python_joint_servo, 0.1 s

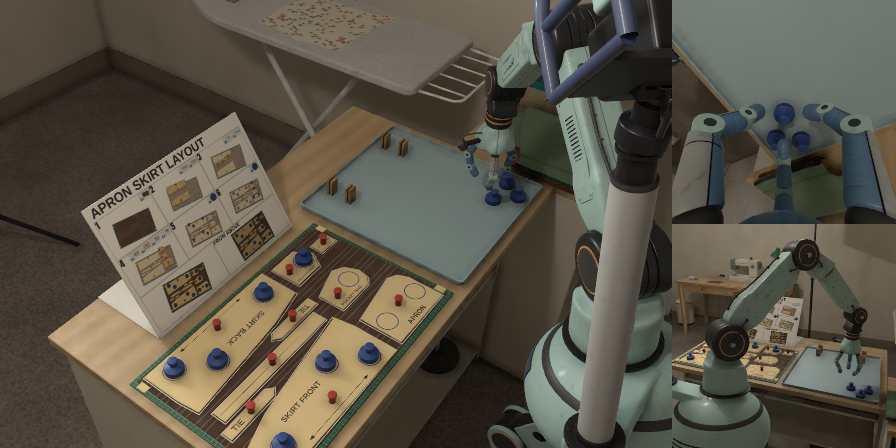R joints 43 35 97 9 42 9, 362 -358 91, -1 1 -100, 52 -85 -1, 50, tips 0 -33 147, 28 17 146, -29 17 147. Torso joints 260. Base. Camera -141 919 1126, 45 -60 -67, -80 -60 0
arm.servo_j([0.751, 0.617, 1.694, 0.163, 0.738, 0.158])
arm.gripper.move(0.050)
arm.move_thumb(0.000, -0.033, 0.147)
arm.move_index(0.028, 0.017, 0.146)
arm.move_middle(-0.029, 0.017, 0.147)
torso.move(0.260)
base.move(0.000, 0.000, 0.000)

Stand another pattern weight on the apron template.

arm.servo_j([0.784, 0.649, 1.680, 0.159, 0.719, 0.143])
arm.move_thumb(0.000, -0.033, 0.146)
arm.move_index(0.028, 0.016, 0.146)
arm.move_middle(-0.030, 0.017, 0.147)
